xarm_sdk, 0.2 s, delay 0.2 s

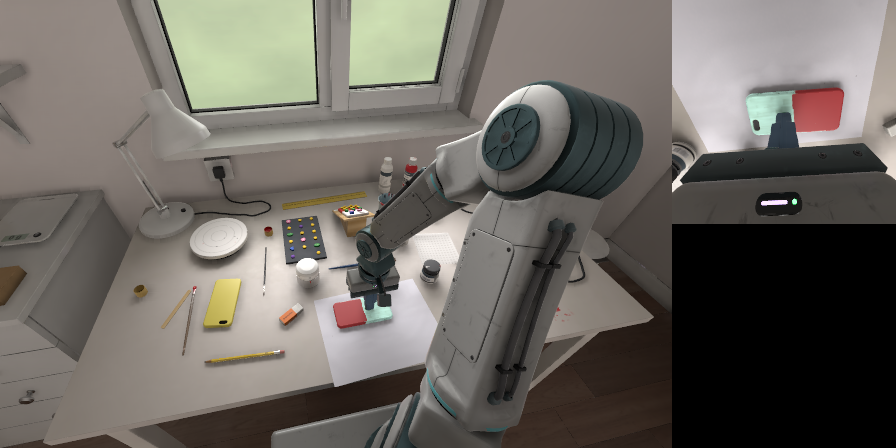R 394 -28 777, 0 0 -100, -2 100 0, 0. Base. Head -11 42. Camera 5 134 1422, 72 -14 -67, -20 -98 0
arm.set_servo_cartesian([394.5, -27.8, 777.5, 180.0, -0.1, -178.7])
arm.set_gripper_position(0)
base.move(0.0, 0.0, 0.0)
head.move(-11.3, 42.4)

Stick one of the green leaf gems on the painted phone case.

arm.set_servo_cartesian([397.4, -26.3, 780.9, 179.9, -0.2, -178.7])
base.move(0.1, 0.0, 0.0)
